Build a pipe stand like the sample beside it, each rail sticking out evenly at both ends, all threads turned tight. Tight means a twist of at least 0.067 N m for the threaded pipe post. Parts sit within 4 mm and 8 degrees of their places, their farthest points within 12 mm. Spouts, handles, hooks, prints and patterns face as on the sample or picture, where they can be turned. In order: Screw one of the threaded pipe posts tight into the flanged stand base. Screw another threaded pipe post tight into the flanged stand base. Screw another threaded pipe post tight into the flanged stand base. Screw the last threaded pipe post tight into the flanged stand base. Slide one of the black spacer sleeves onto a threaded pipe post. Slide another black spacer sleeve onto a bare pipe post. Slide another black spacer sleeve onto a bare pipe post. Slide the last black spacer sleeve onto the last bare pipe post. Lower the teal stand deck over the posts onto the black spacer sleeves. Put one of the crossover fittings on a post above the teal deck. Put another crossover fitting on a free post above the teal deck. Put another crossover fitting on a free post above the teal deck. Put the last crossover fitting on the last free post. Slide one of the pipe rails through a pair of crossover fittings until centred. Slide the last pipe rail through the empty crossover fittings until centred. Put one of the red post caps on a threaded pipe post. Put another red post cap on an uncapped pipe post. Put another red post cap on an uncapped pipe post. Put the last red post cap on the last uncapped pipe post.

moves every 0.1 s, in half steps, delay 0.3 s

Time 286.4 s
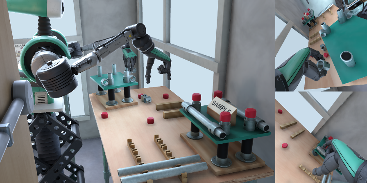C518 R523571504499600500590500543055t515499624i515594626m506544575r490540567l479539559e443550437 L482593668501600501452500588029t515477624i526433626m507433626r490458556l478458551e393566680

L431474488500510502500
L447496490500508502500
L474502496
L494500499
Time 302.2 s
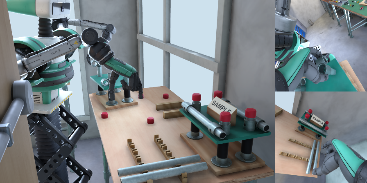C518 R493571454500600500600500503055t515499624i515594626m506544575r490540567l479539559e393550425 L436583653500600500592500540064t514492624i524413625m506413625r490457556l478459551e381520671

L500500500
hold
Lt505456489
L500500500
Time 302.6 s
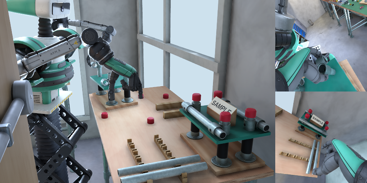C518 R492571454500600500600500503055t515499624i515594626m506544575r490540567l479539559e393550425 L436585653501600500592500540064t514492624i524413625m506413625r490457556l478459551e381521671

L500512500
L500524500500502500500
L500538502
L500546502
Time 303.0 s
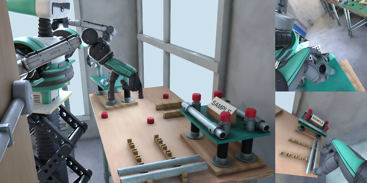C518 R492571454500600500600500503055t515499624i515594626m506544575r490540567l479539559e393550425 L436585653501600500592500540064t515492624i524413625m506413625r490457556l478459551e381521671

L500546500500500498500
L500538500
L500526502
L502514502
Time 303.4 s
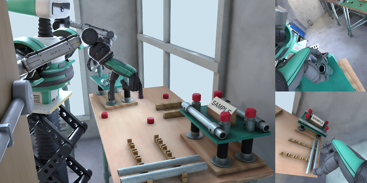C518 R492571454500600500600500503055t515499624i515594626m506544575r490540567l479539559e393550425 L436594653500600500592500539064t515492624i524413625m506413625r490457556l478459551e383522672

L502506500
L500504500t504466494i499519499m499517497
Lt501488499i500506500m500506499
Lt499500500i500499500m500499500
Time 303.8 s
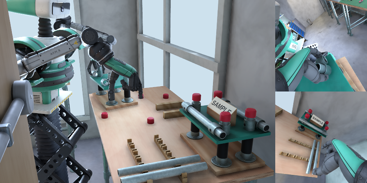C518 R492571454500600500600500503055t515499624i515594626m506544575r490540567l479539559e393550425 L436599653501600500592499539064t515492624i524412625m506413625r490457556l478459551e385522673

Lt499501500i500499500m500499500
L500498502t500502500i500499500m500499500
Lt500502500i500498500m500498500
Lt501505499i500495500m500495500r500501501l500501501
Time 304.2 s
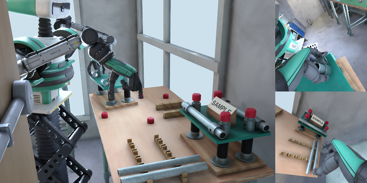C518 R493571454500600500600500503055t515499624i515594626m506544575r490540567l479539559e393550425 L436600653501600500592499540068t515494624i524411625m506411625r490457556l478459551e385523673

Lt501511499i500490500m500489500r500503503l501502503
Lt501511500m500489500r500502506l501502505
Lt500506501i500494500m500494500
Li500499500m501500500r500500503
Lt500498500i500502500m500503500r500499504l500500502
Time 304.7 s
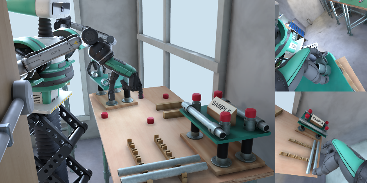C518 R493571454500600500600500503055t515499624i515594626m506544575r490540567l479539559e393550425 L436600653501600500592499540084t515502624i524403625m506403625r490460558l478460553e385522673

Li500503500
Ll500500502
Lr500500502
Ll500500502
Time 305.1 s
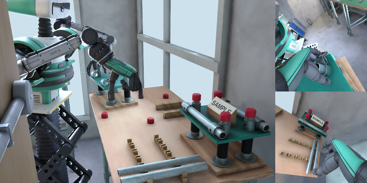C518 R492571454500600500600500503055t515499624i515594626m506544575r490540567l479539559e393550425 L436600653501600500592499540090t515505624i524400625m506400625r490460562l479461556e385522673

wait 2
Ri501501500
Rt500498500i502504500m499501511r500499504l500499501 Ll501500500
Rt500493500i504508500m498511532r499501524l501497515
Rt500490499i505508499m498539547r497528550l499509538
Rt501491498i504508498m498559538r496556550l494542547
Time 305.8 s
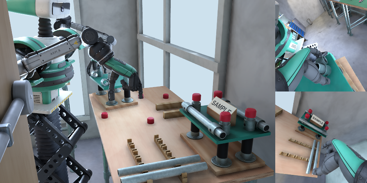C518 R492571454500600500600500503055t515499624i515594626m506544575r490540567l479539559e393550425 L436600653501600500592499540087t515504624i524402625m506402625r490459566l478461559e385522673

Rm499552519r498558531l492565529
Ri501503499m500525503r500539507l494553508
Rm501510500r501520499l499527495
Rr500511499l500510495
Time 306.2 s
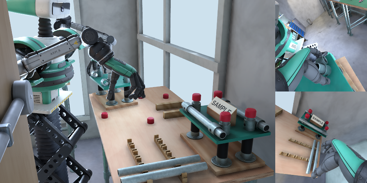C518 R492571454500600500600500503092t515488623i520604624m504588625r487575621l476559606e393550425 L436600653501600500592499540087t515504624i524402625m506402625r490459566l479461559e385522673

Rm500504500r500507499
hold
hold
R507512495500510500500t500511502i500489502m500495500r500495500l500495503 L500472500
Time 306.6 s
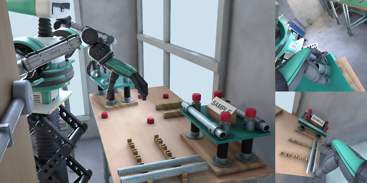C518 R492571454500600500600500503096t516488623i521606624m504605626r488606622l472601604e393550425 L436600653501600500592499540087t515504624i524402625m506402625r490459566l479461559e385522673

R516526490500520500500t500517502i500484502m500489500r500489500l500490505 L502444500
R525538483500530500500t499517501i500485501m500488500r500488500l500490505 L504424499502496500500
R529546480500536500500t499512500i500489500m500488500r500488500l500489503 L510420497502492500500
R531548480500538500500t500511500i500490500m500488500r500488500l500489502 L521440495504482499500
R533548481500540500500t500513500i500489500m500488500r500488500l500488501 L533464495507474497500
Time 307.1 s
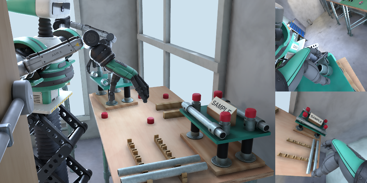C518 R494574453500600500600500496088t516496624i521597626m504601625r488602622l472597606e394550425 L436594653501600500592499540087t515504624i524402625m506402625r490459566l479461559e383522672

R533550481500540500500t500514500i500489500m500488500r500488500l500488500 L541482494508468497500
R533550481498540500500i500489500m500488500r500488500 L543490494508464497500
R531550480498538500500t500502500i500495500m500489500r500489500l500497500 L544494492509462495500
R531548480500538500500t500502500i500496500m500495500r500495500l500499500 L544494492509464495500
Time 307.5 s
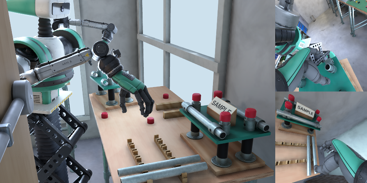C518 R501585448499600501594501466053t515514625i521581626m504584625r488585622l472581610e402556426 L441581652502600504585496553087t515504624i524402625m506402625r490459566l479461559e385521672

R529548478500538500500t500501500i500498500m500500499r500497500 L544492492509464495500e522494503
R531548478498540500500t501511498i500493499m500499499 L544494492507462495500
R531548480498540500500t500501500i500498500m500499500 L542494490507462495500
R531548482500538500500t501509498i500495499m500496500 L542494490505464495500
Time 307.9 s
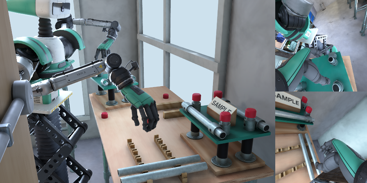C518 R508595444499600501580501440037t515520625i521573626m504573625r488573622l472575609e410563429 L451579651502599511568490573087t515504624i524402625m506402625r490459566l479461559e390521674

R531548480500538500500t500496501i500503500m500499501 L542494490505464493500
R531548480500540500500 L542492488505462493500
R531548480498540500500e548518531 L542492488503462492500
R531548480498538500500 L542494488503464494500
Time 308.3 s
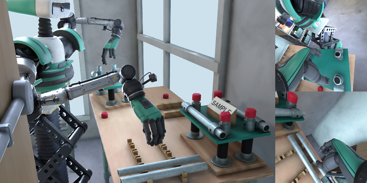C518 R515606440499600501560501420027t515527623i521568625m504572625r488573622l472575609e420569434 L460578649501599516545485588087t515504624i524402625m506402625r490459566l479461559e393521674

R527540484498532500500 L542494488503464494500
R520532487500524500500t500499500 L542494486501462492500e510492497
R511516492500514500500 L540494486501462492500e509490495
L539492485501462494500e510492497
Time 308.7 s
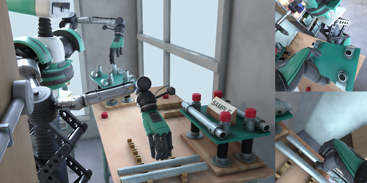C518 R521616436499600501535501406034t515523625i521571625m504572626r488573622l472575609e430573441 L469577647500598520518481596087t515504624i524402625m506402625r490459566l479461559e397521675

R498500500 L539492483499464494500e510494497
L541492484499464492500
L543496484499462492500
L543494484499462494500
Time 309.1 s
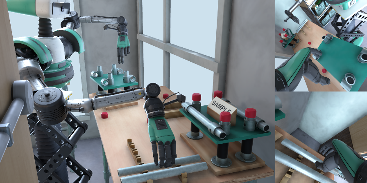C518 R524619434499600501526501404034t515522625i521571625m504572626r488573622l472575609e433574443 L477576644499598520493480598087t515504624i524402625m506402625r490459566l479461559e398519674

L541494484497464493500
L541492484497464493500
L541492482495462493500e512478490
L541494482495462493500
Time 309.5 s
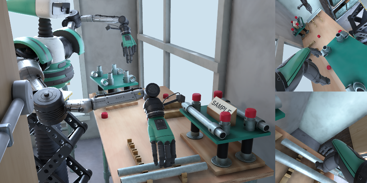C518 R523619434499600500527501404034t515522625i521571625m504572626r488573622l472575609e432574443 L485574640498598519466481592087t515504624i524402625m506402625r490459566l479461559e401518674

L541494482495464493500
L541494482495464493500
L543492482493462493500
L541492480493462493500e518464476
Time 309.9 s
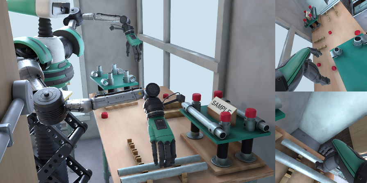C518 R523619434499600500527501404034t515522625i521571625m504572626r488573622l472575609e432574443 L495573636497599515439486578087t515504624i524402625m506402625r490459566l479461559e405513671

L541492480493464493500e520460471
L541494480493464495500e523460467
L543494480491464495500e525466469
L541494480491464495500e524476475
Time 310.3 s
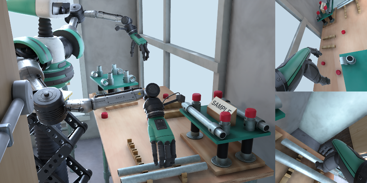C518 R523619434499600500527501404034t515522625i521571625m504572626r488573622l472575609e432574443 L504571632497600509419493559087t515504624i524402625m506402625r490459566l479461559e410506667

L535494485491468495500e520486485
L526496488493476495500e516492490
L515496494497486495500e509496495
Le504500499
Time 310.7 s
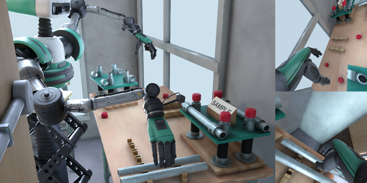C518 R523619434499600500527501404034t515522625i521571625m504572626r488573622l472575609e432574443 L512570628499600503408498539087t515504624i524402625m506402625r490459566l479461559e414501662

L500500500500500500500
hold
R500502500
R500518500
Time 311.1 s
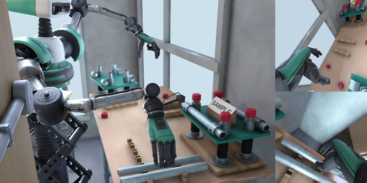C518 R523619434499600500527501404034t515522625i521571625m504572626r488573622l472575609e432574443 L516570626501600500404501528087t515504624i524402625m506402625r490459566l479461559e416500661

R500536500
R500548502
R500550502
R500544500
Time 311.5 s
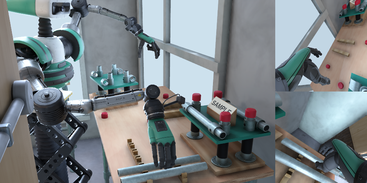C518 R523622434499600500527501404034t515522625i521571625m504572626r488573622l472575609e432574443 L516570626501600500404501528087t515504624i524402625m506402625r490459566l479461559e416500661

R500530500
R500516500
hold
hold
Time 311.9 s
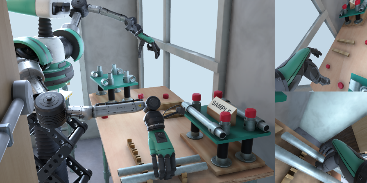C518 R524632434499600500527501404034t515522625i521571625m504572626r488573622l472575609e432578445 L516570626501600500404501528087t515504624i524402625m506402625r490459566l479461559e416500661

hold
Rt500505500i500496500m500494500r500495500l500496500
hold
Rt500505500i500496500m500494500r500495500l500495500
Rt500505500i500496500m500494500r500495500l500495500
Rt500504500i500496500m500499499r500495500l500495500
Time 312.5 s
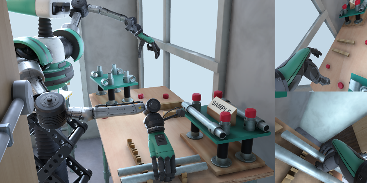C518 R524633435499600500527501404033t515523624i521571625m504571626r488572622l472574609e432579445 L516570626501600500404501528087t515504624i524402625m506402625r490459566l479461559e416500661

Rt499500500i500496500r500494500l500494500
Rt500505499i500499500m500497499r500499499l501494500
Rt501516495i500494498m500493498r500497499
Rt502526491i500489497m500491498r500496499
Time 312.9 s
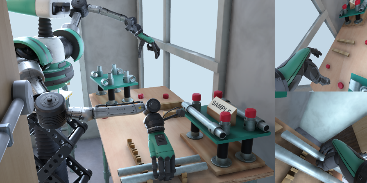C518 R524633434499600500527501404023t515528625i521566625m504565626r488566622l472567609e432579445 L516570626501600500404501528087t515504624i524402625m506402625r490459566l479461559e416500661

Rt503528490i500488496r500496499
Ri500488496m501491497r501495499l500498499
Ri499487496r501495498
hold
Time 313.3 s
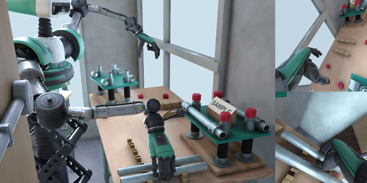C518 R524633435499600500527501404020t515530624i521564625m504564626r487565622l473562610e432579445 L516570626501600500404501528087t515504624i524402625m506402625r490459566l479461559e416500661

Rt502526490
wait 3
R500496502
hold
hold
R500470502
R500444502m500490496r500496499
R500416500e502470486
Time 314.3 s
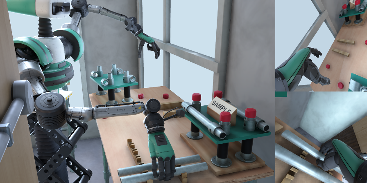C518 R524633435499600500527501404019t516530624i521564625m504564626r488565622l472561609e432579445 L516570626501600500404501528087t515504624i524402625m506402625r490459566l479461559e416500661

R498402500e504464486
R498392500e505464491
R498394500e511466496 L498498500
R500398500500500500500e510466497
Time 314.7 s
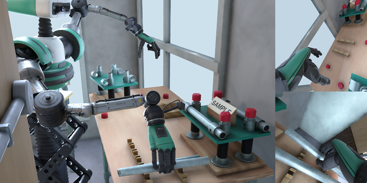C518 R524621435499600500527501404019t517531624i520565625m504564626r487564621l473560609e432574443 L516570626501600500404501528087t515504624i524402625m506402625r490459566l479461559e416500661

R500398502t499525491i500486495e516466500
R500396502e516464502
R500400502e518462505
R500414500e514464504
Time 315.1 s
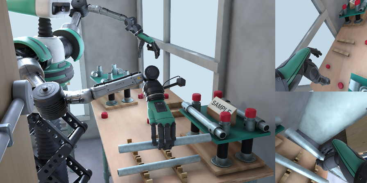C518 R524599434499600500527501404019t517531624i520565625m504564626r487564622l473560609e435566442 L516570626501600500404501528087t515504624i524402625m506402625r490459566l479461559e416500661

R498434500
R498462500
hold
hold
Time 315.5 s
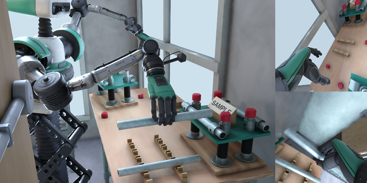C518 R524580435499600500527500404019t516530624i521565625m504564626r487564622l473560609e438559443 L516570626501600500404501528087t515504624i524402625m506402625r490459566l479461559e416500661

hold
R498496502
hold
B500499507
B501498520
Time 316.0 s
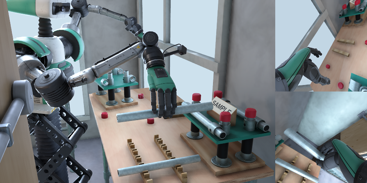C518 R524578434499600500527501404019t516530624i521565625m504564626r487564622l473560609e438559443 L516570626501600500404501528087t515504624i524402625m506402625r490459566l479461559e416500661

Rt498525491m501490496 B501497536
B501496549
B502495560
B502494568
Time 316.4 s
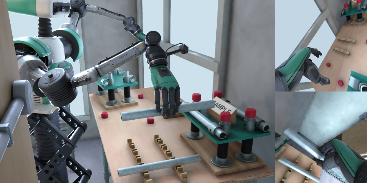C518 R528578439499600500530501405019t516530624i521565625m504564626r487564622l473560609e441559444 L513570630501600500403501524087t515504624i524402625m506402625r490459566l479461559e414500661

B502493573
B502493574
B503494573
B502494569
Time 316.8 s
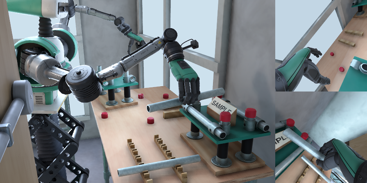C518 R550578468499600500550501413019t515530624i521564625m504564626r487564622l473560609e465559455 L496570652501600500400501503087t515504624i524402625m506402625r490459566l479461559e390500661

R500496502 B502494562
B502495551
B501497538
B500498524
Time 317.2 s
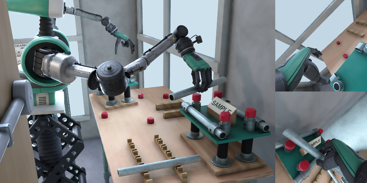C518 R565578499499600500566501425019t515530624i521564625m504564626r487564622l473560609e484559469 L475570668501600500401501483087t515504624i524402625m506402625r490459566l479461559e369500656

Ri500487496m500489495
hold
hold
hold
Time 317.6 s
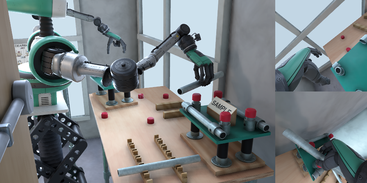C518 R569578512499600500572500431019t515530624i521564625m504564626r487564622l473560609e490559476 L465570674501600500403501475087t515504624i524402625m506402625r490459566l479461559e362500653

hold
hold
R483498518500492500500
R467504536500482500500
R452510554500472500500
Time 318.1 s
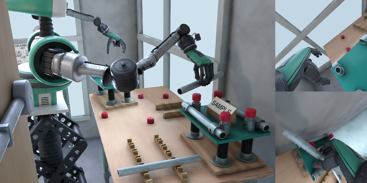C518 R569578512499600500572501430019t515530624i521564625m504564625r487564622l473560609e491559476 L466570673501600500403501476087t515504624i524402625m506402625r490459566l479461559e362500653

R444514563500466500500
R440518568500464500500
R440520568500464500500
R439520570500464500500e495512495
